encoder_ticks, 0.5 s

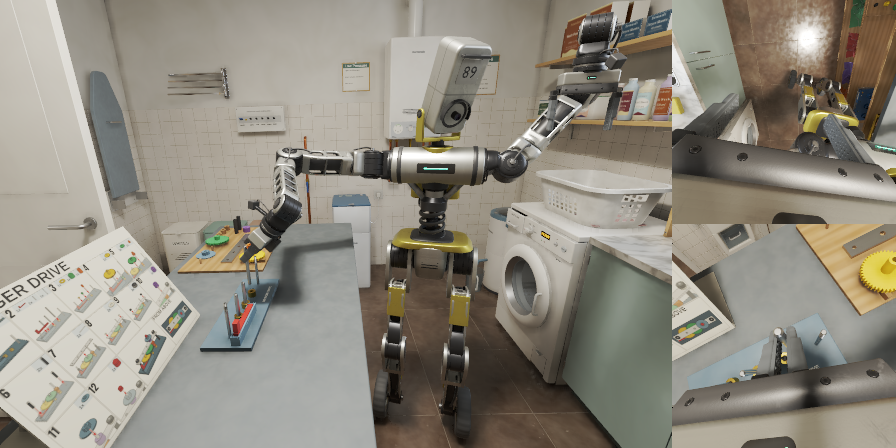R joints 103 59 -119 89 -121 95 121, 472 -500 130, 1 -68 -73, -100 -2 0, 8. L joints 24 141 12 103 149 -110 19, 229 332 466, 0 0 -100, 0 -100 0, 110. Torso joints 463. Base. Camera 1208 17 507, -90 -30 -32, -30 95 -3
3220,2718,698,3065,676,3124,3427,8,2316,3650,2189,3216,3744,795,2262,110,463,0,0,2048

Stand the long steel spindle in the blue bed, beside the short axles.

3202,2672,709,3024,689,3120,3432,0,2316,3649,2189,3216,3744,794,2261,110,463,0,0,2048
